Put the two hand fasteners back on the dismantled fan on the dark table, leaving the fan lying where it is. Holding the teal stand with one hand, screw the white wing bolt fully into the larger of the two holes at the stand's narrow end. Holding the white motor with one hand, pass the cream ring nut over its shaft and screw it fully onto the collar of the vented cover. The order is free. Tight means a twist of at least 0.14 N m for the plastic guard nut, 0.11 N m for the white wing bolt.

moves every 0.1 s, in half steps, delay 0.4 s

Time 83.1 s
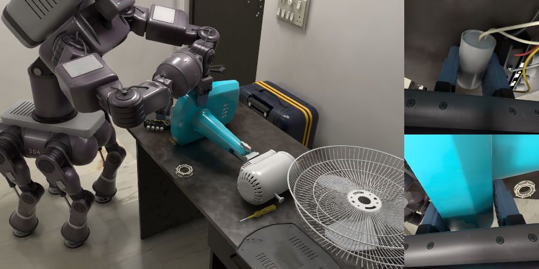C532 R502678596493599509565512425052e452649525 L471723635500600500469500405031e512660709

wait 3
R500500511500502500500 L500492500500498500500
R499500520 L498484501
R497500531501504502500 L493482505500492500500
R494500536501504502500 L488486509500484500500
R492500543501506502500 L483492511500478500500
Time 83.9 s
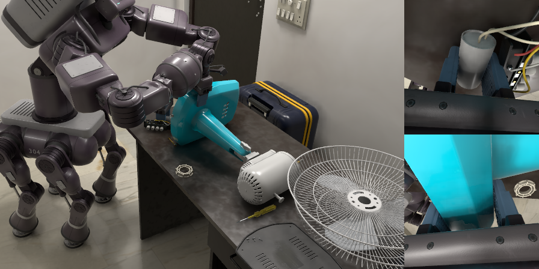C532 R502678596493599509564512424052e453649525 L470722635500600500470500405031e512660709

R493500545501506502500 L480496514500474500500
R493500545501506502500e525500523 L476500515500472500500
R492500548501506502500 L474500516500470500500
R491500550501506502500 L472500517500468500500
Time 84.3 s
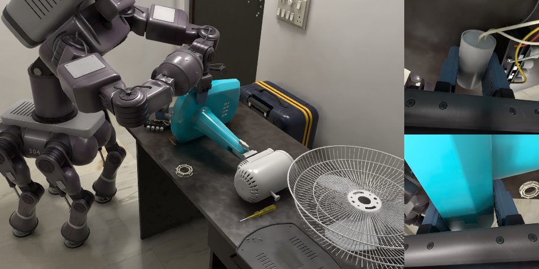C532 R502678601493599509561511422052e455650527 L469719635500600500475500403031e512659709

R491500550503504501500 L472500517500468500500
R490500548503504501500 L472500517500466500500
R489500547503504501500 L472500517500466500500
R489500545503504501500 L472500517500468500500e496514500
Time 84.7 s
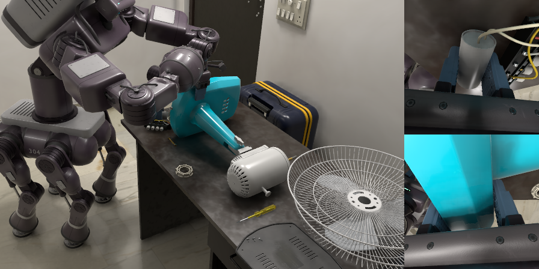C532 R501678609494599509557511418052e460650532 L464719638500600500495500400031e512662710

R487500539503502501500 L472500517503470501500
R485500533 L476500515503472501500
R484500531 L478500515500474500500
R484500527 L481500511500478500500
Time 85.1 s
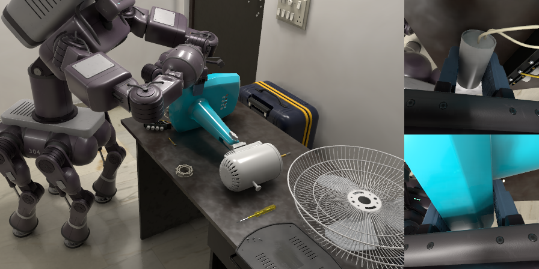C532 R500678619495599509552511416051e465652538 L459719642500600499519499402031e511666710

R487500522 L484502508500482500500
R490500514 L491508505500488500500
L497516503
L500516500
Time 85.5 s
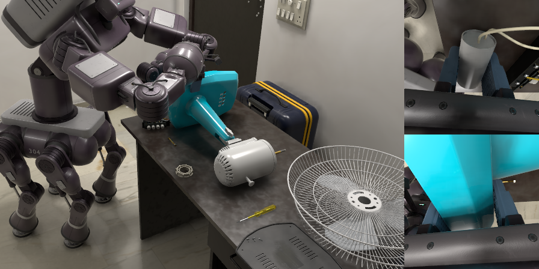C532 R497678626495599510551511414051e469652543 L453719645500600500541500409031e509670710

L500512500
L500506500
hold
hold
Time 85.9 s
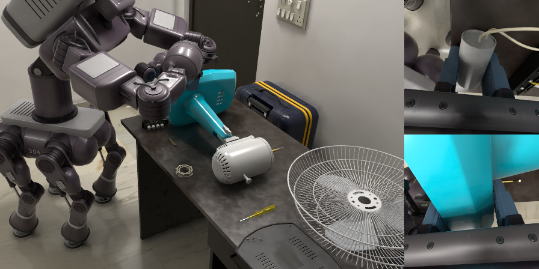C532 R496678628495599510551511415051e470653544 L451721646500600500547500412031e508672711

L500500500500500500519
hold
hold
hold
hold
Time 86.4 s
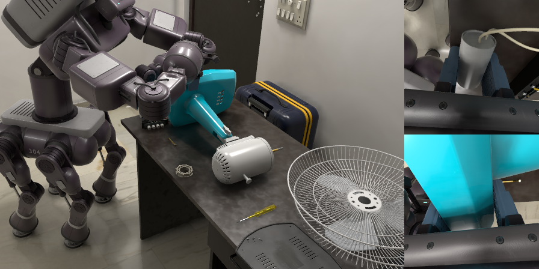C532 R496678628495599510551511415051e470653544 L451723646500600500547500412031e508673711

hold
L500492500
L501478502
R496500506 L499462503497500499500
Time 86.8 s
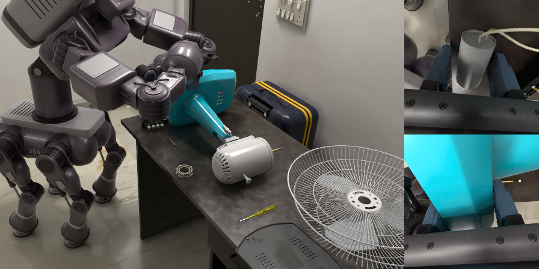C532 R496678628495599510551511415051e470653544 L451723646500600500547500412050e508673711

R493500509 L497452503495500498500
R492500514 L497458503494500496500
R493500515 L496474506493500494500
R493500515 L493488505492502495500e495516508
R491500516 L491490505490502495500e470580524
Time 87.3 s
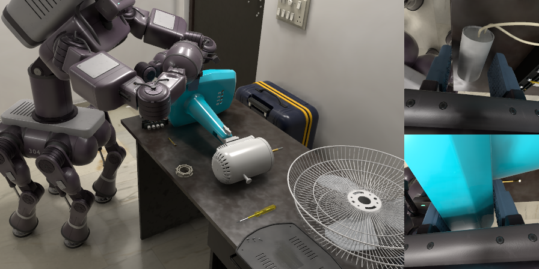C532 R495678628495599509551511415051e470653544 L451717646500600499547499412050e509670711

R489500517 L496492506492500496500e449622534
R487500524 L500498506497498497500e458592524
R485500529503500501500 L501500504
R482500532
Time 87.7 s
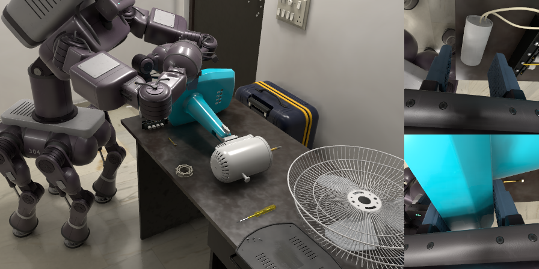C532 R494678630495599510551511415051e471653546 L450712647504600493546492412050e507675713

R481500530
R484500527 L500500500
R487500524
R493500515
